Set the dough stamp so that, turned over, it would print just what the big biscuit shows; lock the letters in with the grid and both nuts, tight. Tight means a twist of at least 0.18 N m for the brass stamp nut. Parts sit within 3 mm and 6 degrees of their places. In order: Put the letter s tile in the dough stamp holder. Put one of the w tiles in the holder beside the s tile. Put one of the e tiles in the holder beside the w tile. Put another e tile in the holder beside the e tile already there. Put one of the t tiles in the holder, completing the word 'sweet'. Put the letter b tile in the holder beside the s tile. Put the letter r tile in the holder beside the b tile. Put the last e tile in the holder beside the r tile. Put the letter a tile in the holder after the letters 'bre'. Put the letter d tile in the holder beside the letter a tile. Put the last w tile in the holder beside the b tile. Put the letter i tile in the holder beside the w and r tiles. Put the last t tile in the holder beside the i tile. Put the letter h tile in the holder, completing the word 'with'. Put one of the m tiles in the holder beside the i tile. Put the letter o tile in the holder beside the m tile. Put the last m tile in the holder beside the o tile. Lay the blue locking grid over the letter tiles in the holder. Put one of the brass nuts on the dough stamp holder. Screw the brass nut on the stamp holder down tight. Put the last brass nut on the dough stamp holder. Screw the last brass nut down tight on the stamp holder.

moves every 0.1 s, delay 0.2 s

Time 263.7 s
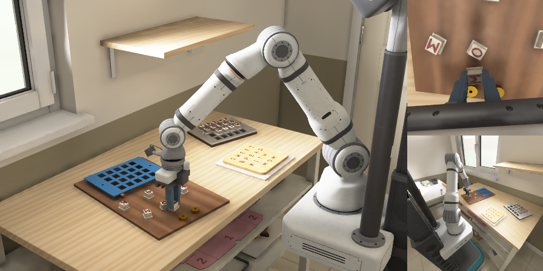C524 R480698578498600500553501585022e554581587

R515491540500515500500
R518491550500518500500
R521493557500521500500
R522495560500523500500
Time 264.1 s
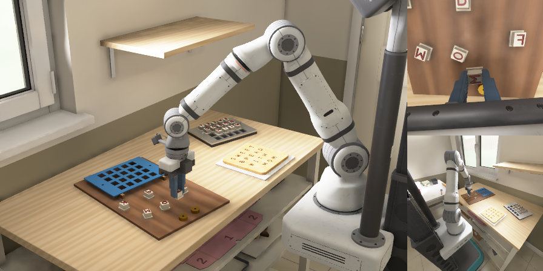C524 R484693590498600500567501575022e560577593

R523497561500523500500
R523498560501523500500
R523499560501523499500
R522499561501523500500
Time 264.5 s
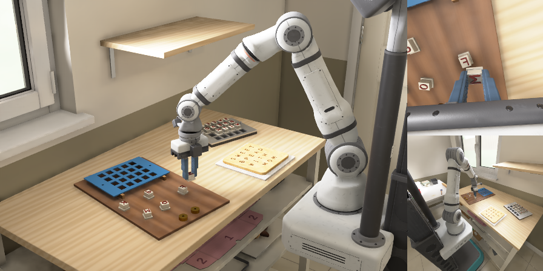C524 R493692615498600500587502550022e566574603

R522500561500523500500
R522500561500523500500
R522500561500523500500
R522500562501523500500
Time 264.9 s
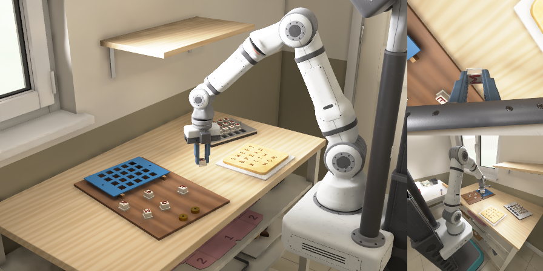C524 R503691639498600500598502520022e570574612

R522500561501523499500
R522500561500523499500
R522500561500523500500
R522500562501523500500
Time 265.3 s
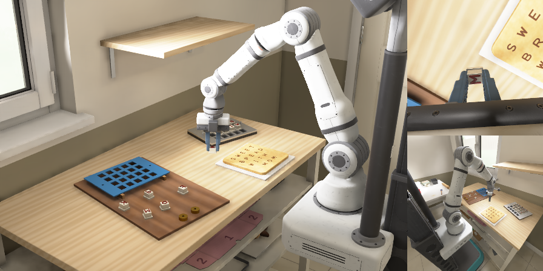C524 R512691664499600501599502487022e572576622

R522500561501523500500
R522501561500523500500
R522502561500523500500
R522504561500523500500
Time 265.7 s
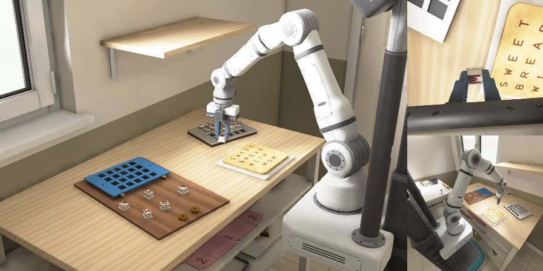C524 R521691689498600501590502456022e574580634

R522506561500523499500
R521508556500521499500
R517509547501518500500
R512508533501513500500
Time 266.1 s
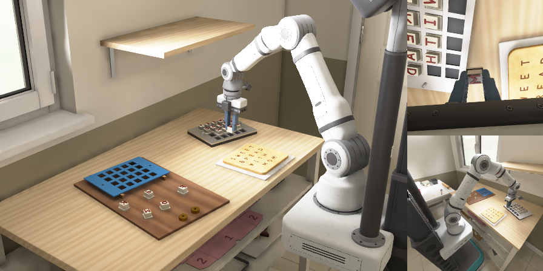C524 R531693714499600500571501429022e575588648

R507506520501508500500
R504503510
R501500504
R500500501500500500500
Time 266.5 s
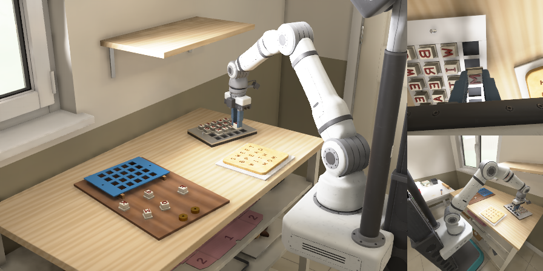C524 R536696726499600501558501419022e575593655

hold
hold
R500506500
R500513500
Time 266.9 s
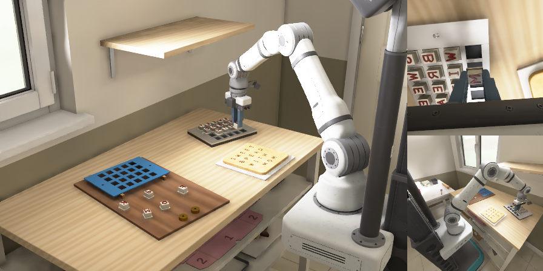C524 R536697727499600501558501418022e575593655

R500516500
R500512500
R500508500
R500506500
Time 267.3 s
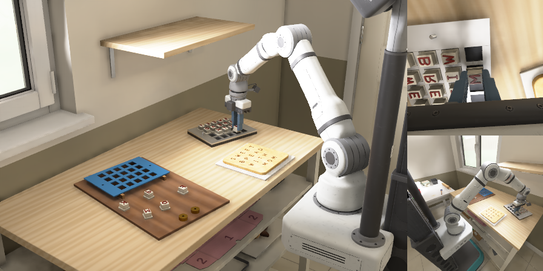C524 R536701727499600501558501418022e574595657

R500504500
hold
hold
R500501499500500500510
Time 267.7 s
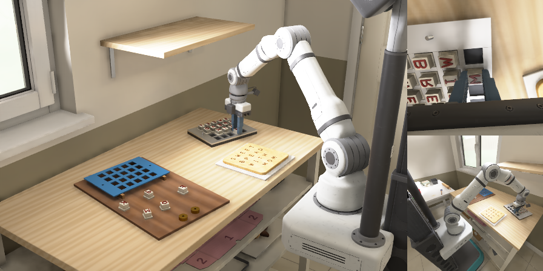C524 R536703727499600501558501418022e574596657

R500501499500500500507
hold
R500501500
hold
hold
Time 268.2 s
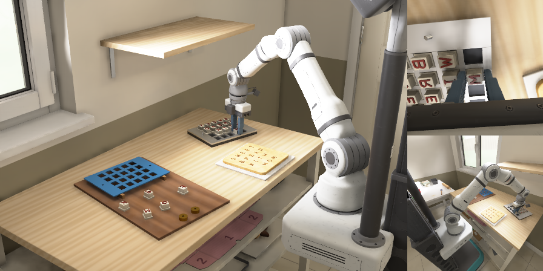C524 R536704727499600501558501418029e574596657

R500494500
R500485500
R498481495500499500500
R494485486500496500500
R489489473500493500500
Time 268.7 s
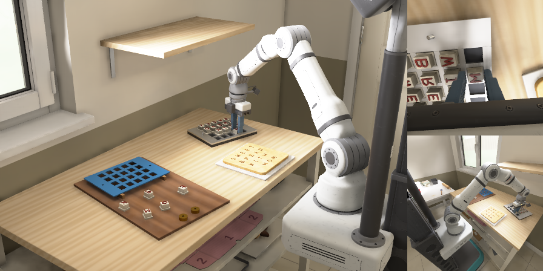C524 R536700727499600501558501418029e574594655

R484490462500490500500
R480490452500487500500
R476492446500485500500
R475495442500485500500
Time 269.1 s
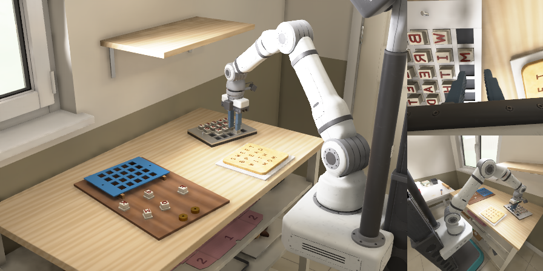C524 R530695715499600501567501425029e573587646

R475497442500484501500
R475498441499484500500
R475499442499484500500
R475499442500484500500
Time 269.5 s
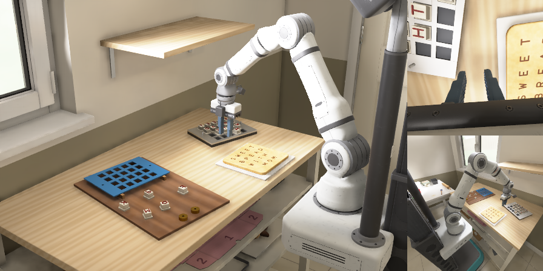C524 R520694692498600501581502442029e571581633

R475499442500484500500
R475499441499484500500
R475500442499485500500
R475500442499485501500
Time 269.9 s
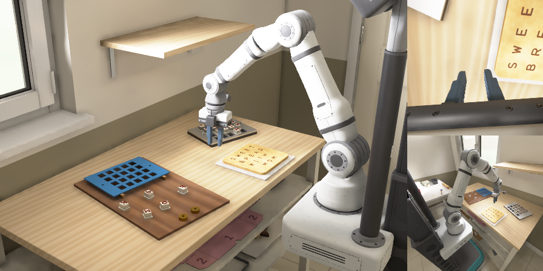C524 R510693668499600501592501462029e568577622

R474499442500484501500
R475500442500484500500
R475500442500484500500
R475500442499484500500
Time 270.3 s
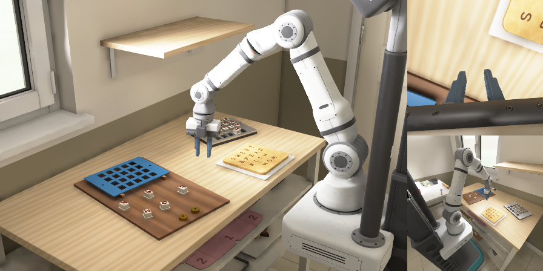C524 R499693644498600501599502483029e565576612

R474500442499484500500
R474501442499485500500
R474501442500484500500
R475503442500484500500
